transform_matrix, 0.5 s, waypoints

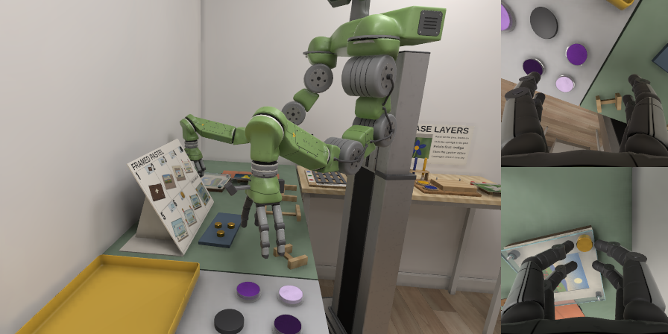R 590 -371 50, -4 -6 -100, 87 -49 0, 30, tips 18 -23 147, 18 23 146, -18 20 146, -18 -20 146. L 411 393 139, 0 0 -100, 17 -98 0, 126, tips 18 74 147, 18 -74 147, -18 -74 147, -18 74 147. Base. Camera 549 1036 478, -16 -95 -26, -99 15 4
right matrix: 0.484 0.874 -0.037 0.590 0.872 -0.486 -0.064 -0.371 -0.074 -0.001 -0.997 0.050; gripper: 0.030; thumb: 0.018 -0.023 0.147; index: 0.018 0.023 0.146; middle: -0.018 0.020 0.146; ring: -0.018 -0.020 0.146
left matrix: 0.985 0.173 0.002 0.411 0.173 -0.985 0.003 0.393 0.002 -0.002 -1.000 0.139; gripper: 0.126; thumb: 0.018 0.074 0.147; index: 0.018 -0.074 0.147; middle: -0.018 -0.074 0.147; ring: -0.018 0.074 0.147
base: 0.000 0.000 0.000

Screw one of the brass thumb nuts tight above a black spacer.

right matrix: -0.480 0.877 0.031 0.607 0.874 0.481 -0.066 -0.371 -0.073 -0.004 -0.997 0.050; gripper: 0.029; thumb: 0.018 -0.023 0.146; index: 0.018 0.022 0.147; middle: -0.018 0.022 0.146; ring: -0.018 -0.022 0.146
left matrix: 0.985 0.173 0.002 0.411 0.173 -0.985 0.003 0.393 0.003 -0.002 -1.000 0.139
